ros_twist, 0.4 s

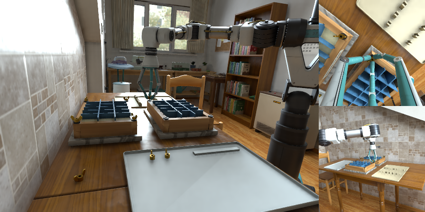R 379 -660 91, 0 0 -100, -80 60 0, 10, tips 0 -10 199, 12 5 199, -10 7 199. Base. Camera 1143 -178 288, -85 -47 -26, -49 87 5

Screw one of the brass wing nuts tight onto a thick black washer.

twist: {linear: {x: -0.002, y: -0.001, z: -0.001}, angular: {x: 0.00, y: -0.01, z: -2.08}}
gripper: {position: 0.000}
thumb: {thumb_x: 0.000, thumb_y: 0.000, thumb_z: 0.000}
index: {index_x: -0.003, index_y: 0.004, index_z: 0.002}
middle: {middle_x: 0.000, middle_y: -0.004, middle_z: 0.000}
cmd_vel: {linear: {x: 0.000, y: 0.000}, angular: {z: 0.000}}
